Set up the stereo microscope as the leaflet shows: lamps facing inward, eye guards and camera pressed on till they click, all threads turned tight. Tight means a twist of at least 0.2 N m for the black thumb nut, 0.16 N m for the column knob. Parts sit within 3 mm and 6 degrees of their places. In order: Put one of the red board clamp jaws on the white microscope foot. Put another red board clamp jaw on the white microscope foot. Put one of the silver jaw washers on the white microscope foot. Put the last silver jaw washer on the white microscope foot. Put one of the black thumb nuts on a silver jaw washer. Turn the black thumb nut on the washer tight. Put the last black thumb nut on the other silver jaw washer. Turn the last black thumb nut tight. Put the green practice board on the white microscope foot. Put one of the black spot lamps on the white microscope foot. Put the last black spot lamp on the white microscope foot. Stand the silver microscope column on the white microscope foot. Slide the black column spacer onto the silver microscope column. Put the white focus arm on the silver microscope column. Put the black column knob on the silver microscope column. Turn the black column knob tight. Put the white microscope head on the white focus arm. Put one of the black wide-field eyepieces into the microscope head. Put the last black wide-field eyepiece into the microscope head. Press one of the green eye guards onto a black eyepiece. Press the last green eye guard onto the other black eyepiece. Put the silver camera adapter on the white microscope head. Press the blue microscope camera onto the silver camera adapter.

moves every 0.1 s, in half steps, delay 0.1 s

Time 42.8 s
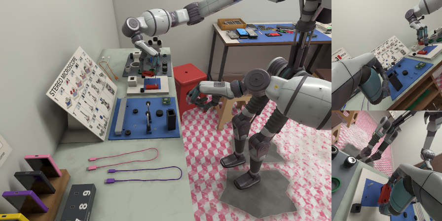C540 R470641510490595469595499468042t520515653i522600655m509556579e539587593 L528630415459591508589542482000t524452633i528435635m509445585e663586332

R507506533502462499500e481474496
R507508529502466499500e478466500
R503510524503470501500e482472497
R504512517502478499500e487484494
R503508508502484499500e488488493
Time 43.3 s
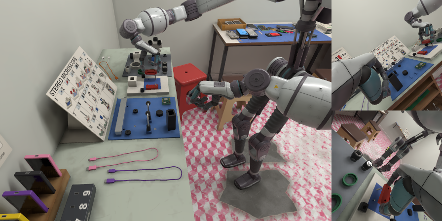C540 R473643517500595468600499498042t520515653i522600655m509556579e535581592 L528630415459591508589542482000t524452633i528435635m509445585e663586332

R500506504502490499500e491486496
R501504502501494502500
hold
hold
hold
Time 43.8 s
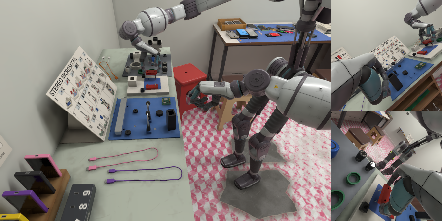C540 R473644518502595469600499505042t520515653i522600655m509556579e533579592 L528630415459591508589542482000t524452633i528435635m509445585e663586332

R501508502
R504514502497502499500e502500506
R504512500
R503506501
R503508501498500501500
R501516502
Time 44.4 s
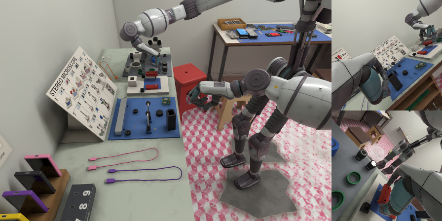C540 R474646518502595468600499504042t520515653i522600655m509556579e534579593 L528629415459591508589542482000t524452633i528435635m509445585e663586332

R500522500
R500522500
R500524500
R500522500
R500520500
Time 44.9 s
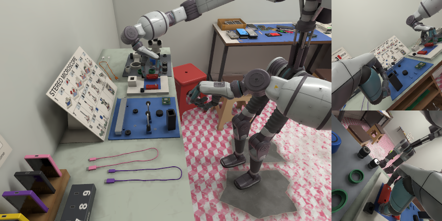C540 R474652518502594467600500504042t520515653i522600655m509556579e535581592 L528630415459591508589542482000t524452633i528435635m509445585e663586332

R500516500
hold
hold
hold
Rt500508500i501493500
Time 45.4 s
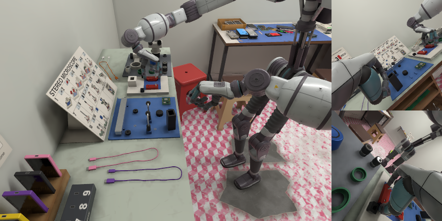C540 R474655518502594467600500504043t520515653i522600655m509556579e535582591 L528630415459591508589542482000t524452633i528435635m509445585e663586332

R501498502t500501500i500500501
Rt500499500i500501500
hold
Rt500499500i500500499
Rt500499500i500501500
Rt500495500i500505500m500500501
Rt501495500i500505500m500499506
Rt501497500m500498509
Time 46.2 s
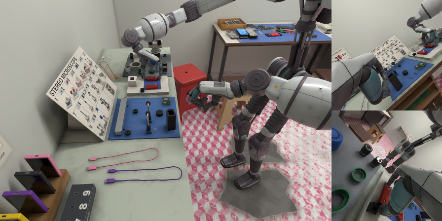C540 R474655518502594467600500504050t520510653i522605655m509556580e535582591 L528630415459591509589542482000t524452633i528435635m509445585e663586332

Rm500498509
R499496498m500500507
R500480500m500501505
R500462500
R500452500t501501500
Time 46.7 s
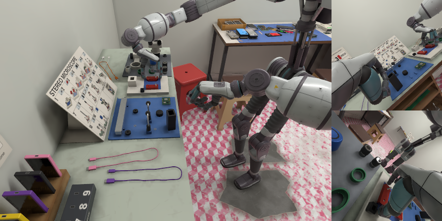C540 R474653518502594467600500504052t521509653i522607654m509554591e535582591 L528630415459591509589542482000t524452633i528435635m509445585e663586332

R500456500
R498472501
hold
hold
hold
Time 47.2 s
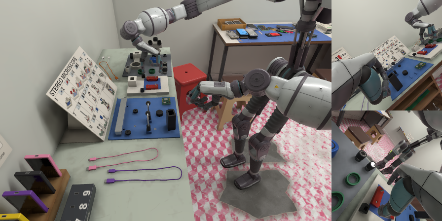C540 R474645519501594467600500504051t521509653i522607654m509555593e534579593 L528630415459591509589542482000t524452633i528435635m509445585e663586332

hold
Rt500497500i500503500
Rt500491501i500511501
Rt500483500i500518500
Rt500481498i500517498
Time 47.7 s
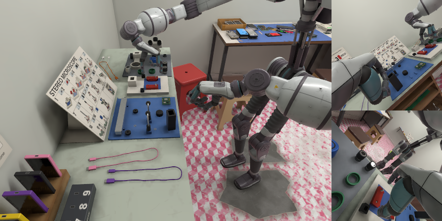C540 R474645518502594467600500504062t521503654i522615655m509555593e534579593 L528630415459591509589542482000t524452633i528435635m509445585e663586332

Ri500510498
hold
hold
Rt500499500
hold
hold
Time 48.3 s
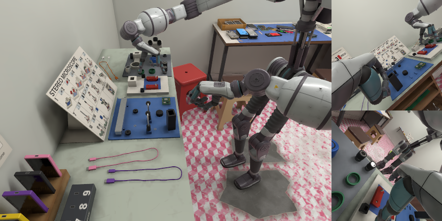C540 R474645519502594467600500504085t521486652i521628653m509555593e534579593 L528630415459591509589542482000t524452633i528435635m509445585e663586332

hold
R498486485503508501500t500501501i500498501
R494472468503516501500t500505501i500495501e491490494
R490464447504522500500t500507501i500492501
R489466434506526498500t500509501i500491501
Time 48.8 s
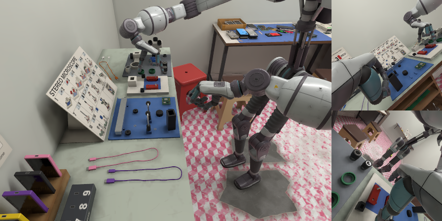C540 R473641514499595469600500496079t521490653i522624654m509555593e534578593 L528629415458591508589542482000t524452633i528435635m509445585e663586332

R487470423506528498500t500510500i500490500
R485472421504530500500t500511500i500490500
R487476423504530500500t500511500i500490500
R487478423506530498500t500511500i500490496
R485478421506530498500t500510497i500489491e480498458
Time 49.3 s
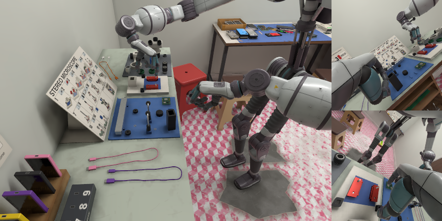C540 R469634494493597476595500470055t522506653i522607655m509555593e529579584 L528630415459591508589542482000t524452633i528435635m509445585e663586332

R484480420504530500500t501510490i502490486e481496460
R484484420503528498500t502511483i503491484
R486486419503528498500t502508484i502492490
R486490419505530497500t501507490i501491496
R484492420505530497500t500508496i501490500
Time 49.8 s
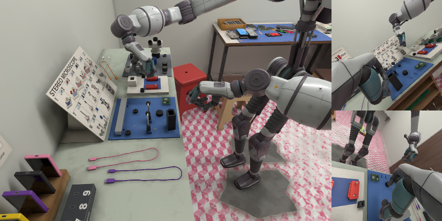C540 R465629473490598484584500446029t524523636i525590636m509555593e524579571 L528630415459591508589542482000t524452633i528435635m509445585e663586332

R484494420503528498500t500510499i501489500
R484496420503528498500i501495499
R484502420503530498500i501496499e487498449
R483506418503530498500t500506500
R484512420503530498500t500497499
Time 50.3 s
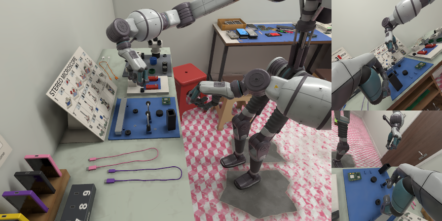C540 R460628450491599492564500423011t524535634i527578635m509555593e519579552 L528630415459591508589542482000t524452633i528435635m509445585e663586332

R484516420502530496500t500500498i500495499m500500498
R485526424502528496500t500500499i500499501m500499500
R484532427503528498500t500503501m500500501
R487542432503530498500t500504501i500502501
R486550438502530496500t500501500i500500499
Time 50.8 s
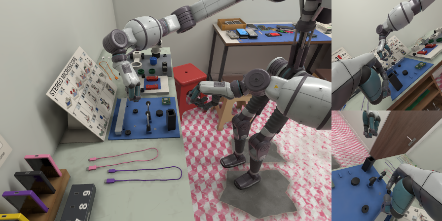C540 R456634432494600497544500410009t524536633i527576636m509554593e519580538 L528630415459591508589542482000t524452633i528435635m509445585e663586332

R489564450501530497500t500503498i500496498m500500497
R491570460501528497500t500502500i500501500m500499500e513520468
R494568475501526497500m500500501
R496558486501522497500
R500548496499516498500
